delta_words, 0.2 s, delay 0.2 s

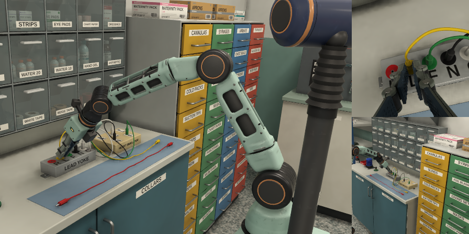R -355 483 1116, -54 77 34, 51 -2 86, 11. Base. Camera 1431, 2 29 96, 100 -6 0

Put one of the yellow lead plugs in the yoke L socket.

R right 2 up 3 near 1 open 12 B500500500
